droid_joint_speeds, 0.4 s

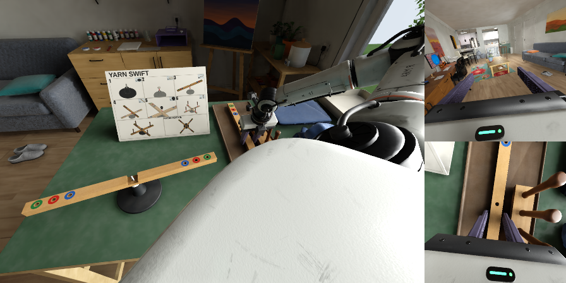R joints 49 109 -83 112 -110 45 62, 294 -599 26, 22 -22 -95, -70 -71 0, 44. L joints -43 19 134 102 -67 89 -39, 2 657 388, 90 42 -7, 42 -91 0, 128. Torso joints 345. Base. Head -55 44. Camera 117 -67 538, 41 -59 -69, -82 -57 0

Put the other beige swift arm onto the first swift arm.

[0.00, 0.00, 0.00, 0.00, 0.00, 0.00, 0.00, 0.94, 0.00, 0.00, 0.00, 0.00, 0.00, 0.00, 0.00, 0.00, 0.000, 0.000, 0.000, 0.000, 0.00, 0.00]
